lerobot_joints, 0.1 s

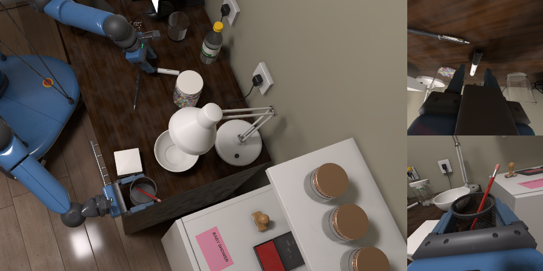R joints 18 36 34 97 -64 70, 744 -223 73, 71 70 -5, 70 -71 0, 81. L joints -9 7 110 -13 -90 -155, 561 195 57, 47 16 -87, -33 94 0, 46. Torso joints 580. Camera 820 -470 1384, 1 35 -94, 91 39 16
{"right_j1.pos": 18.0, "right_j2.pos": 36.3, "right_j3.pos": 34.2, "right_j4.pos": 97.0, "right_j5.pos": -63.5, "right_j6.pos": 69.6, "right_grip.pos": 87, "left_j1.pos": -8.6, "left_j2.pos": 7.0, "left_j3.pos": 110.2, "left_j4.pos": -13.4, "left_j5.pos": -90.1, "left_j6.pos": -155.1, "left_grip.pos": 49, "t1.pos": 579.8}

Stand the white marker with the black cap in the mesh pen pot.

{"right_j1.pos": 18.0, "right_j2.pos": 36.5, "right_j3.pos": 33.6, "right_j4.pos": 97.2, "right_j5.pos": -63.6, "right_j6.pos": 69.2, "right_grip.pos": 80, "left_j1.pos": -8.6, "left_j2.pos": 5.6, "left_j3.pos": 107.3, "left_j4.pos": -13.5, "left_j5.pos": -86.0, "left_j6.pos": -154.1, "left_grip.pos": 45, "t1.pos": 579.7}
